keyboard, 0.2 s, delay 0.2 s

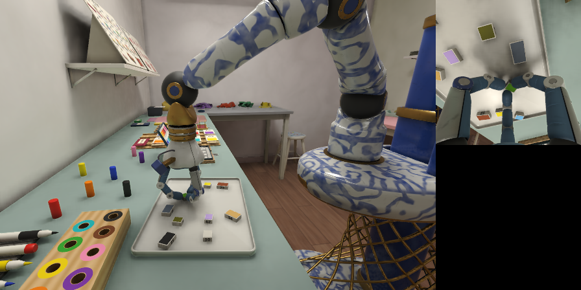R -77 265 441, 0 100 0, -62 0 78, 15, tips 0 -14 131, 15 6 132, -15 6 132. Base. Camera 277, 0 29 96, 100 0 0

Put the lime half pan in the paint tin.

> a1 r14 w37 q5 x15
